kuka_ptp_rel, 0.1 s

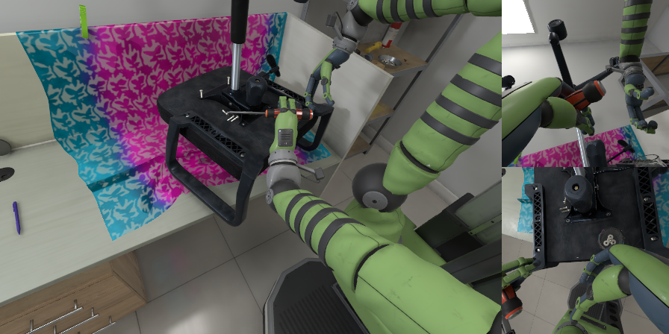R joints 63 -29 -37 119 7 79 3, 43 -502 414, 44 70 -56, 8 -65 -76, 50, tips 15 8 146, 23 73 144, 6 73 144. L joints -44 69 31 92 -66 -58 24, 165 -520 407, -51 -82 -26, 1 30 -95, 0, tips 16 -41 147, 23 -50 142, 6 -43 143. Torso joints 470. Camera 537 -124 785, -39 -52 -76, -87 49 11

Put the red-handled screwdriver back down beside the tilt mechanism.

R: PTP_REL {A1 0.41, A2 0.74, A3 0.10, A4 -0.35, A5 0.76, A6 1.59, A7 2.12}
L: PTP_REL {A1 -0.92, A2 -0.01, A3 -0.48, A4 -0.11, A5 -0.93, A6 -0.60, A7 -2.35}
